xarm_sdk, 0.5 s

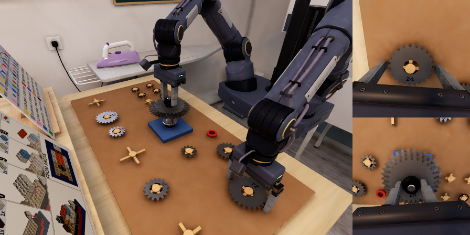R 556 -61 142, 2 1 -100, 14 -99 0, 41. L 540 299 33, 0 0 -100, 0 -100 0, 110. Base. Camera 879 460 482, -46 -68 -56, -83 56 0
right.set_servo_cartesian([555.8, -60.8, 142.3, -179.8, -1.0, 7.9])
right.set_gripper_position(315)
left.set_servo_cartesian([539.7, 298.8, 33.3, -179.8, 0.1, 0.2])
left.set_gripper_position(849)
base.move(0.0, 0.0, 0.0)

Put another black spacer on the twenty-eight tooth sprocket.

right.set_servo_cartesian([555.7, -60.8, 131.7, -179.8, -1.0, 7.9])
right.set_gripper_position(242)
left.set_servo_cartesian([539.7, 299.4, 33.4, -179.7, 0.1, 0.2])
